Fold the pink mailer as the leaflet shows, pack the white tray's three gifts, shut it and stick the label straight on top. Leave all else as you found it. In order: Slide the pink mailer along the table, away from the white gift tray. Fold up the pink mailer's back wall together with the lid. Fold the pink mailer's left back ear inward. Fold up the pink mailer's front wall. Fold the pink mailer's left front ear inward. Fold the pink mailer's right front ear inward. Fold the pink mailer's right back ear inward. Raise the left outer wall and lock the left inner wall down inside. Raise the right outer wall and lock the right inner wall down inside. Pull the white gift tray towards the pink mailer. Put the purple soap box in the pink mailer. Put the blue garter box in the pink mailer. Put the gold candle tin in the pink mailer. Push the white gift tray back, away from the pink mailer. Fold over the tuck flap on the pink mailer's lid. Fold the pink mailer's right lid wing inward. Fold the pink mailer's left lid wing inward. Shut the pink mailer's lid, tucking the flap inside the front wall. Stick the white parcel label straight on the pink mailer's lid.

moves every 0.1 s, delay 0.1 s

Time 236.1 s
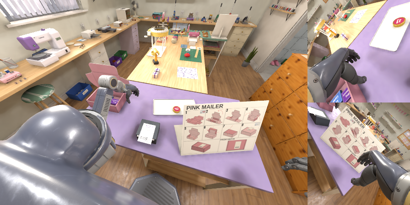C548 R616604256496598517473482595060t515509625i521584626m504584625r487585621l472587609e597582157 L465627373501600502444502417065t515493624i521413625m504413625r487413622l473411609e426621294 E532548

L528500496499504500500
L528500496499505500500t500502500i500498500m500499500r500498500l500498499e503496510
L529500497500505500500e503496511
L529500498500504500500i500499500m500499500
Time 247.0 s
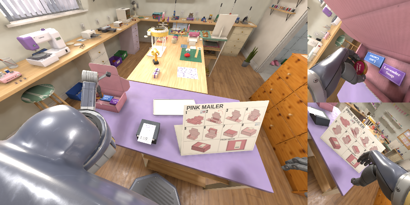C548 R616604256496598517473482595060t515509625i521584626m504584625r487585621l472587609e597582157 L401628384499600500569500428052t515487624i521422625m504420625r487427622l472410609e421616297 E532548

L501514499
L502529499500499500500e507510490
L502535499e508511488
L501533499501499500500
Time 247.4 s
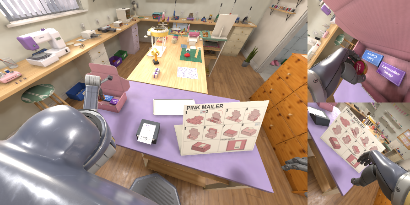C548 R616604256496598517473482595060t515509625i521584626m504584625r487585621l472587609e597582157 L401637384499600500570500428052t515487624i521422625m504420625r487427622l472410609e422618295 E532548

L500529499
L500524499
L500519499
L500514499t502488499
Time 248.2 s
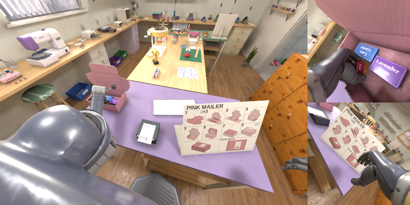C548 R616604256496598517473482595060t515509625i521584626m504584625r487585621l472587609e597582157 L401652384499600500570501429051t516487624i521422625m504420625r487427622l472410609e427623290 E532548

Lt500494500i500504500m500502500
Lt499500500i500501500m500501500
Lt500501500i500498500m500498500r500498500l500499499
Lt500502500i500497500m500497500r500497500l500497499
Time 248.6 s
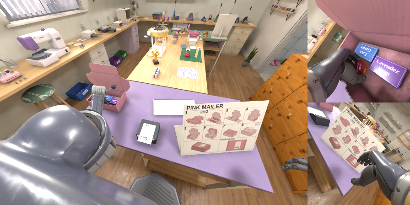C548 R616604256496598517473482595060t515509625i521584626m504584625r487585621l472587609e597582157 L401652384499600500570501429054t515489624i521421625m503420625r487427622l472410609e427623290 E532548

Lt500503500i500496500m500496500r500495500l500496498
Lt500504500i500495500m500496500r500492500
Lt500502500r500490500l500498499
Ll499500500
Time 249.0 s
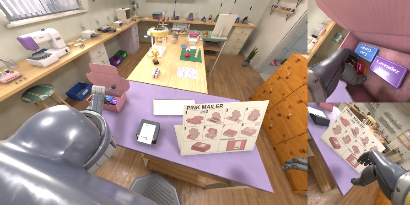C548 R616604256496598517473482595060t515509625i521584626m504584625r487585621l472587609e597582157 L401652384499600501570501429061t515492624i521416625m503415625r487420622l473409609e427623290 E532548

Ll499501500
Ll499500500
Lm501500500
hold
Ll499497499
hold
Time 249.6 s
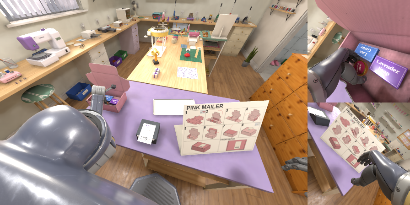C548 R616604256496598517473482595060t515509625i521584626m504584625r487585621l472587609e597582157 L401652384499600501570501429063t515492624i521415625m504415625r487414622l473413610e427623290 E532548

L499489499
L499471499
L501459499e487488511
L504455499e485485513
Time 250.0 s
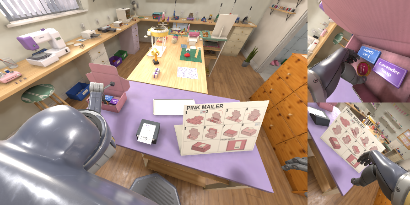C548 R616604256496598517473482595060t515509625i521584626m504584625r487585621l472587609e597582157 L401644384499600501570501429063t515492624i521415625m504415625r487414622l472413610e426622291 E532548

L508459498499502499500
L514469496499506499500
L520480495500511500500
L524490495500515500500
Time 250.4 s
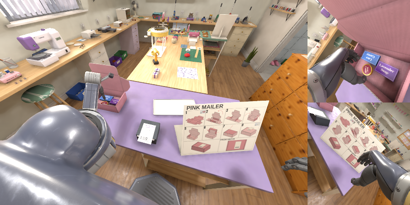C548 R616604256496598517473482595060t515509625i521584626m504584625r487585621l472587609e597582157 L406628383500600500566500424063t515492624i521415625m504415625r487414622l472413610e422617296 E532548

L526498495500517500500
L527500495500518500500
L527500494500518500500
L527499494500518499500
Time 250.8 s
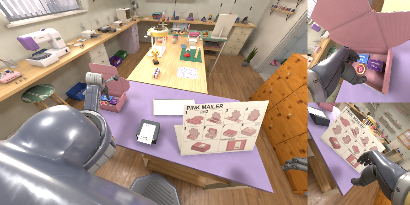C548 R616604256496598517473482595060t515509625i521584626m504584625r487585621l472587609e597582157 L418627381499600500544501410063t515492624i521415625m504415625r487414622l472413610e423620293 E532548

L527499495500518499500e500502495
L527499495500518500500
L527500494500518500500
L527500495500518499500
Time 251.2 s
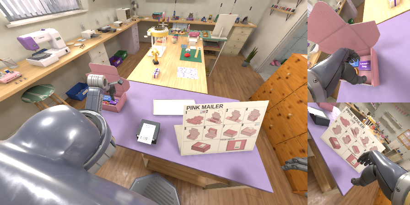C548 R616604256496598517473482595060t515509625i521584626m504584625r487585621l472587609e597582157 L430627379499600500517500402063t515492624i521415625m504415625r487414622l472413610e424621291 E532548

L527500495500519499500
L527499495500519500500
L526499494500518500500
L526499494500518500500
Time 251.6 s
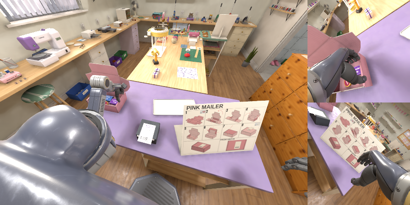C548 R616604256496598517473482595060t515509625i521584626m504584625r487585621l472587609e597582157 L442627377499600500489500401063t515492624i521415625m504415625r487414622l472413610e425622291 E532548

L527500495500518500500e498498502
L527500495500518500500e497497503
L526500495501517500500
L527500496501517500500
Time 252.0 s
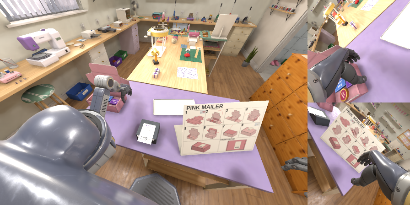C548 R616605256496598517473482595060t515509625i521584626m504584625r487585621l472587609e597582157 L454627375499600501462500408063t515492624i521415625m504415625r487414622l472413610e425621292 E532548

L527500496501518500500m500499500l500497499
L527500496502518500500
L527501496502518501500
L527501496502518501500
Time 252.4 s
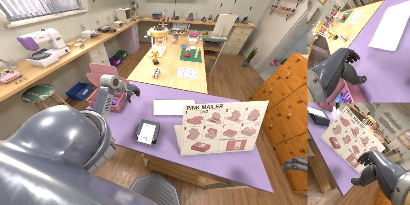C548 R616605256496598517473482595060t515509625i521584626m504584625r487585621l472587609e597582157 L467627373499600503438502421063t515492624i521415625m504414625r487414622l473412609e426621294 E532548

L528501497503518501500t500501500i500499500r500499500
L528502497503517501500
L528502497503517501500i500499500m500499500l500499500e500496510
L528502498504518501500i500499500
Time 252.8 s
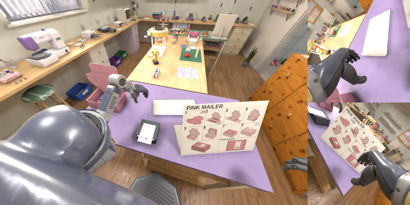C548 R616604256496598517473482595060t515509625i521584626m504584625r487585621l472587609e597582157 L481628372498600508417503444064t515493624i521414625m504414625r487413622l473411609e427619299 E532548

L527502498505518501500t500501500r500499500
L527502498505517501500l500499500
L528502498504517501500i500499500m500499500
L528502498504517502500
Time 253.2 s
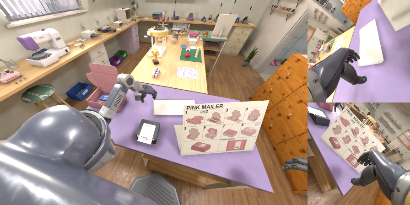C548 R616604256496598517473482595060t515509625i521584626m504584625r487585621l472587609e597582157 L492629372499599515406504465065t515493624i521413625m504413625r487413622l473410609e428618303 E532548

L527503498505517502500t500501500r500499500l500499500
L526504498505516501500
L524506498505514501500i500499500m500499500
L524510498505513501500l500499500
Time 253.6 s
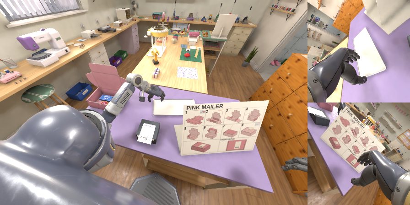C548 R616604256496598517473482595060t515509625i521584626m504584625r487585621l472587609e596582157 L504631371501598522401503490067t515494624i521412625m504412625r487412622l473410609e431615309 E532548

L522518498505510500500e507502501
L519528498506505500500e507509492
L513525498505502499500e506511489
L505512498503500499500
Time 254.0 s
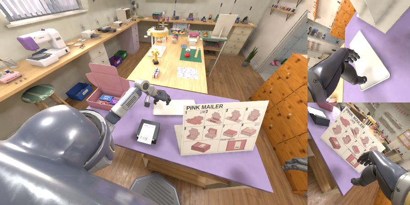C548 R616604256496598517473482595060t515509625i521584626m504584625r487585621l472587609e596582157 L514641371503595530400503503068t515494624i521412625m504412625r487412622l473410609e435618308 E532548

L500502499
L499499500500500500500
hold
hold
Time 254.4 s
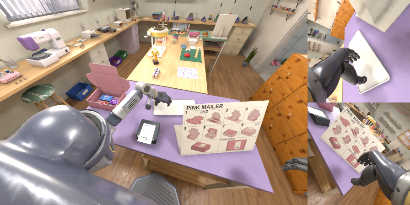C548 R616604256496598517473482595060t515509625i521584626m504584625r487585621l472587609e596582157 L515642371503595531400503502068t515494624i521412625m504412625r487412622l473410609e436618308 E532548

hold
hold
L498499500
hold
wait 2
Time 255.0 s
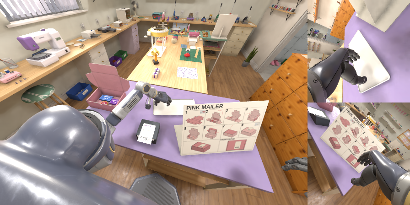C548 R616604256496598517473482595060t515509625i521584626m504584625r487585621l472587609e596582157 L514642371503595531400503502068t515494624i521412625m504412625r487412622l473410609e436618308 E532548

L498509499501500500500
L498519499503500500500
L497522499
L498519498502500499500
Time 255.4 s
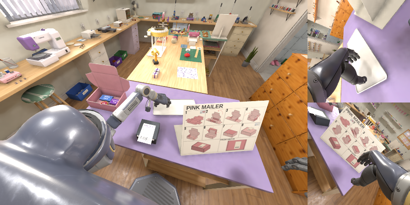C548 R616604256496598517473482595060t515509625i521584626m504584625r487585621l472587609e596582157 L514647371503594533400503502068t515494624i521412625m504412625r487412622l473410609e436620305 E532548

L499516499
L501513500
L511507502501501500500
L522505503501502500500
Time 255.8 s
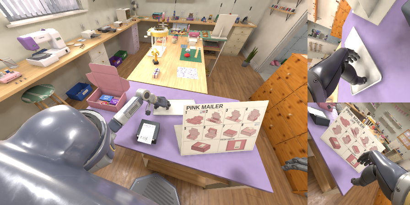C548 R616604256496598517473482595060t515509625i521584626m504584625r487585621l472587609e596582157 L515653372504594535400503502070t515496624i521412625m504412625r487412622l473410609e437623302 E532548

L528505505501503500500
L529505505501503500500
L529505504501502500500t502497501
L529505503501502500500t502496501i501497500
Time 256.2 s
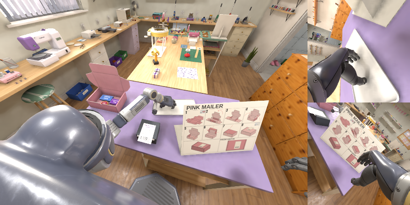C548 R616605256496598517473482595060t515509625i521584626m504584625r487585621l472587609e597582158 L526653374506593537400504506070t514497624i520414625m504412625r487412622l473410609e442620308 E532548

L529505503502503500500i502496500
L529505503502503500500t503494501
L529505503502503500500e516491516
L530505503502503500500t503494500i502496500
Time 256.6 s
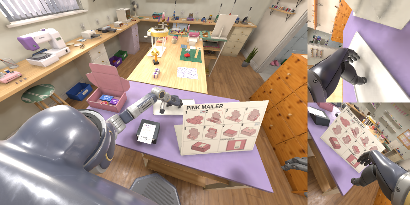C548 R616604256496598517473482595060t515509625i521584626m504584625r487585621l472587609e597582158 L541653376507592540401503511069t514496625i521413625m504412625r487412622l473410609e450616317 E532548

L530505502501503500500t502496500i501500500m500501500
L529505502501503499500t502493500i500503500m500502500
L529505502502504499500t502491500i500505500m500503500
L527505502502503500500t502493500i500501500m500501500
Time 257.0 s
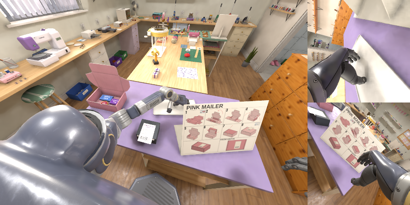C548 R616604256496598517473482595060t515509625i521584626m504584625r487585621l472587609e597582158 L552653377510590542401504514065t513494624i520416625m504413625r487412622l473410609e456613321 E532548

L517505501501502500500t502496500i501498500
Lt502499500i501495500
Lt502500500m500499500
Lt502501500
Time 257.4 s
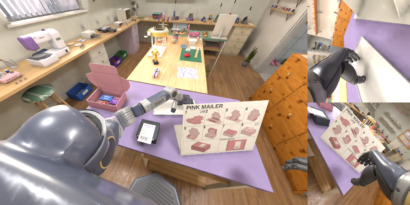C548 R616604256496598517473482595060t515509625i521584626m504584625r487585621l472587609e597582157 L558653378511590543402504517060t513491624i520417625m504414625r487412622l473410609e461611323 E532548

L498502499499499500500i501496500
L492489498498494499500t502502500m500499500
L485475498497489497500t502503500i501496500r500499500
L480472499496486496500t500504500i500497500m500498500r500498500l500498499
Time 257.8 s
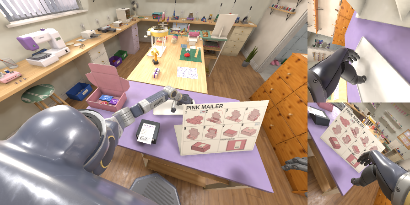C548 R616604256496598517473482595060t515509625i521584626m504584625r487585621l472587609e596582157 L555650377509590542401505511064t515492624i521413625m504413625r487412622l473410609e460611322 E532548

L478480499496485496500t500504500m500498500
L477490499496484496500
L476496500495483496500i500499500m500498500r500499500l499496499e488510487
L475499500495483497500e489510486
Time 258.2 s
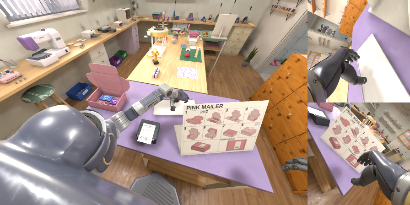C548 R616604256496598517473482595060t515509625i521584626m504584625r487585621l472587609e596582157 L546643377506592538402512487070t515496624i521411625m504411625r487410622l474412609e454615318 E532548

L475499500495483497500t500501500i500499500e491511484
L475499500495483496500e493512483
L475499500496482496500t500501500i500499500m500499500r500499500l500499500e495512483
L474499499496482496500
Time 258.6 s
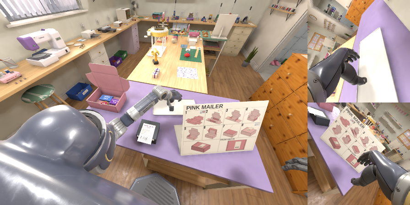C548 R616604256496598517473482595060t515509625i521584626m504584625r487585621l472587609e596582157 L535642377502595532409515461072t515497624i521410625m504409625r487409622l472408608e450620311 E532548

L474499500495483496500t500501500i500499500l500499499
L475499500495483496500
L475499500495483496500t500501500i500499500m500499500r500499500l500498500
L474499500495483496500l500501501
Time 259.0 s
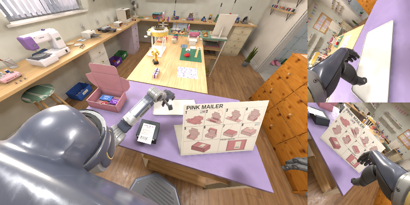C548 R616604256496598517473482595060t515509625i521584626m504584625r487585621l472587609e596582157 L524642377501597525424517437074t515497624i521409625m504409625r487409622l472407607e448625303 E532548

L474499500495483496500t500501500i500499500r500499500
L475500500496483497500l500499500
L475500500496482497500t500501500i500499500m500499500r500499500
L474499500495482496500
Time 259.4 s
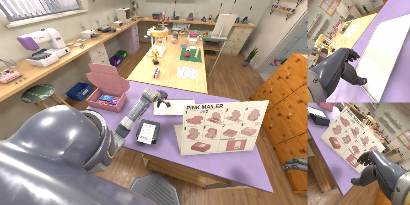C548 R616604256496598517473482595060t515509625i521584626m504584625r487585621l472587609e596582157 L513642377501598518445516418075t515498624i521408625m504408625r487408622l472407608e448628297 E532548

L474499500495483496500t500501500i500499500r500499500
L474499500495483496500
L474499500495483496500t500501500i500499500m500499500r501499500l500499500
L474499500495483496500
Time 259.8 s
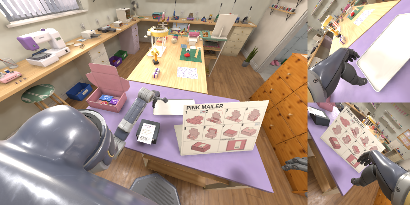C548 R616604256496598517473482595060t515509625i521584626m504584625r487585621l472587609e596582157 L502642377503599511470512405077t515499624i521407625m504407625r487407622l472406607e449630292 E532548

L475500499496483497500t500501500i500499500
L476501500496483497500
L479503500496485497500e497499499
L485508500497489497500
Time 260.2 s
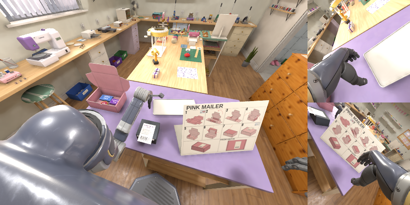C548 R616604256496598517473482595060t515509625i521584626m504584625r487585621l472587609e596582157 L491642377507600506496506400079t515500624i521406625m504406625r488406622l472405607e450631290 E532548

L493514500498493498500
L500520499
L506522499
L512516499500500500500
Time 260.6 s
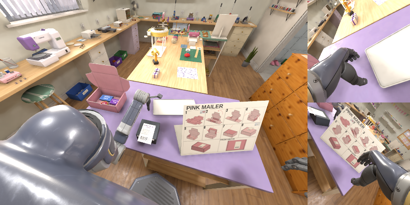C548 R616605256496598517473482595060t515509625i521584626m504584625r487585621l472587609e596582157 L490651377509600503505503400079t515500624i521406625m504406625r488406622l472405607e450632286 E532548

L516509500
L518503500
L519500500
L520500500
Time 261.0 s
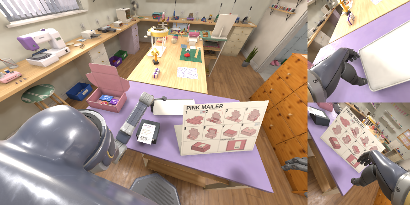C548 R616604256496598517473482595060t515509625i521584626m504584625r487585621l472587609e596582157 L497653377508600503505503400079t514500624i521406625m504406625r488406622l472405607e451631288 E532548

L522499500500501500500t501501500
L526499501500502500500
L529500503500502500500t502501500
L530500503500502500500t501500500i500499501
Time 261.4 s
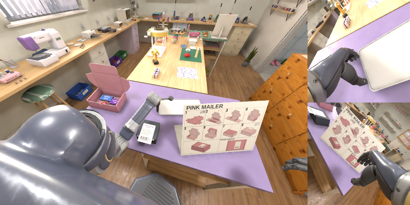C548 R616604256496598517473482595060t515509625i521584626m504584625r487585621l472587609e596582157 L508653378508600503503503400079t514501624i521406625m504406625r488406622l472405607e453630294 E532548

L530500503500503499500
L530500503500503499500
L530500503500503500500e510490521
L531499503500503500500i501501500
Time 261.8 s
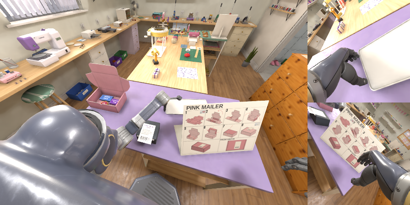C548 R616604256496598517473482595060t515509625i521584626m504584625r487585621l472587609e596582157 L523653379508600503498503400080t515500624i521405626m504406625r488406622l472405607e458625304 E532548

L530499503500503500500
L530499504500503499500
L530500504500503499500
L530500503
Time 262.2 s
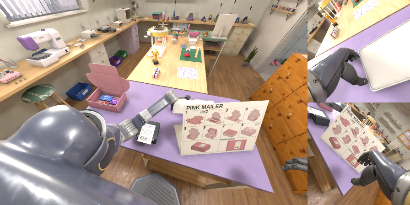C548 R616604256496598517473482595060t515509625i521584626m504584625r487585621l472587609e596582157 L535653381509600502495503400080t515500624i521406626m504406625r488406622l472405607e464622310 E532548

L528499502501502500500
L517499501
hold
hold
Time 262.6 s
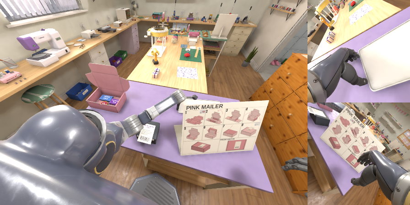C548 R616604256496598517473482595060t515509625i521584626m504584625r487585621l472587609e596582157 L545653381508600503492503400080t515500624i521406626m504406625r488406622l472405607e471617314 E532548

hold
hold
hold
L509499502499501499500
L519499503499502498500
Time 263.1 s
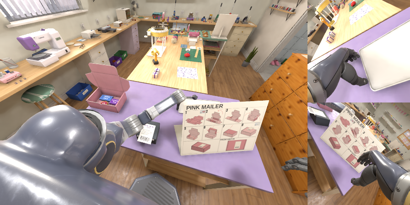C548 R616604256496598517473482595060t515509625i521584626m504584625r487585621l472587609e596582157 L545653381509600503492503400080t515500624i522406626m504406625r488406622l472405607e471618314 E532548

L524499502500503497500
L523499502500503497500
L522499502500503498500i499500499
L523499503500502498500
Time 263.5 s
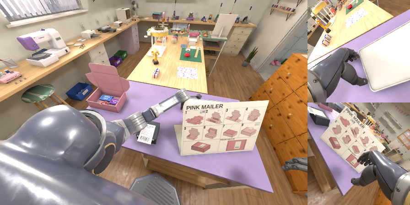C548 R616604256496598517473482595060t515509625i521584626m504584625r487585621l472587609e596582157 L555653383512599501489503401080t515501624i521406626m504406625r488406622l472405607e477614317 E532548

L523500503500502497500
L522499503500502497500
L522499503500502497500
L521499502500502498500
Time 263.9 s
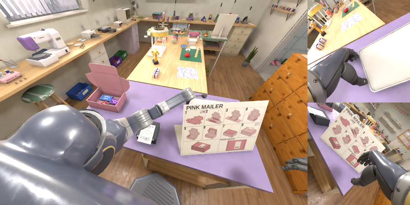C548 R616604256496598517473482595060t515509625i521584626m504584625r487585621l472587609e596582157 L565653384515599500485503401080t515501624i520406625m504406625r488406622l472405607e484609319 E532548

L512499501
L503499500500501499500i501500501
hold
hold
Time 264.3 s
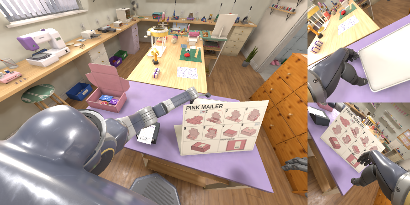C548 R616604256496598517473482595060t515509625i521584626m504584625r487585621l472587609e596582157 L571653385517599500483503401080t515501624i520406625m504406625r488406622l472405607e489606319 E532548

hold
hold
L490491501e491501504
L480482501500502500500t500498500i500502499m500501500r500501499l500501500e481504505
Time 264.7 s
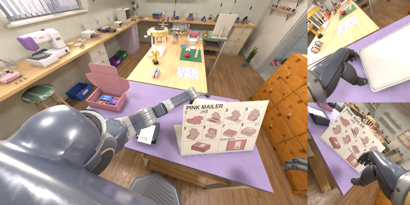C548 R616604256496598517473482595060t515509625i521584626m504584625r487585621l472587609e596582157 L571652385517598500483503402080t515501624i521406626m504406625r488406622l472405607e488606319 E532548

L473480498501507501500t500494501i500501500
L472483493501512501500t500496500i500502500m500503500r500502500l500502501
L471484490500516501500t500494500i500503500m500502500r500502500
L471484489501518502500t500488500i500508500m500504500r500504500l500504502
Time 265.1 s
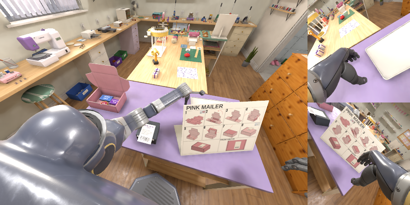C548 R616604256496598517473482595060t515509625i521584626m504584625r487585621l472587609e596582157 L560645383517599499470504405073t515496624i521408626m504408625r488408621l472406607e478610320 E532548

L471484489501518502500t500498500i500501500m500501500
L471484489501518502500t500489500i500506500m500505500r499504500l500504501
L471484488501518502500t500503500i500501500l500501500
L472484487501518502500t500501500i500503500r500504500l500503500
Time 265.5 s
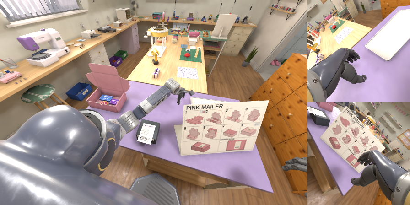C548 R616605256496598517473482595060t515509625i521584626m504584625r487585621l472587609e596582157 L548638378513599497445505416059t515487625i521414625m504412625r487412621l472411609e465615318 E532548

L474485486501519501500t500504500i500501500m500503500e478501499
L476486485502519501500t500500499i500503500m500503500r500503500l500503500
L478487486503518501500t500494500m500501500
L481488486503516501500t500498500i500503500m500503500r500503500l500502500
